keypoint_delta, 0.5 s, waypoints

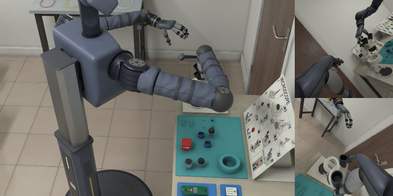R 231 1221 1535, 11 99 -1, 9 0 100, 89, tips 15 -4 125, 23 100 126, 7 99 126, -10 42 56, -22 42 51. L 124 1225 1835, 57 76 -31, -64 64 42, 96, tips 15 12 123, 21 -106 124, 4 -106 125, -13 -107 122, -28 -104 102. Base. Camera 2255, -2 66 75, 100 3 0

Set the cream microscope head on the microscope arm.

R481507568503501516500500486t502548497i501479503m498474498r499501500l500500500 L499500500500499499500499499 B500500500
